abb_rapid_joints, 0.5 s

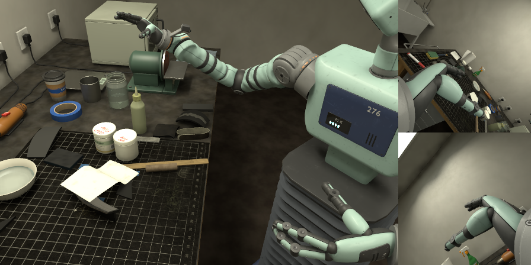R joints -13 50 52 114 47 -12 97, 379 -593 378, 90 33 27, 20 -89 41, 81, tips 13 -10 103, 18 89 104, 3 90 105. L joints 45 55 -12 111 108 -52 100, 509 121 332, -8 -100 1, -97 8 25, 81, tips 13 10 103, 18 -89 104, 3 -89 105. Torso joints 274. Camera 830 256 687, -53 -61 -59, -77 64 3
T_ROB_R: MoveAbsJ [-12.9,50.2,52.2,113.8,46.6,-11.8,97.4], vmax, fine, tool0;
T_ROB_R: g_MoveTo 80.6;
T_ROB_R: Set_thumb [12.6,-10.4,103.3];
T_ROB_R: Set_index [17.8,89.0,104.3];
T_ROB_R: Set_middle [3.4,89.7,105.3];
T_ROB_L: MoveAbsJ [45.4,54.7,-11.6,111.0,107.8,-52.5,100.2], vmax, fine, tool0;
T_ROB_L: g_MoveTo 80.6;
T_ROB_L: Set_thumb [12.7,10.2,103.3];
T_ROB_L: Set_index [17.8,-89.0,104.3];
T_ROB_L: Set_middle [3.4,-89.4,105.3];
Set_torso [274.0];

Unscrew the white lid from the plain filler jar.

T_ROB_R: MoveAbsJ [-0.3,62.9,30.8,103.3,-4.9,20.2,108.6], vmax, fine, tool0;
T_ROB_R: Set_thumb [12.6,-10.3,103.3];
T_ROB_R: Set_middle [3.4,89.6,105.3];
T_ROB_L: MoveAbsJ [45.4,54.8,-11.5,111.1,107.8,-52.5,100.3], vmax, fine, tool0;
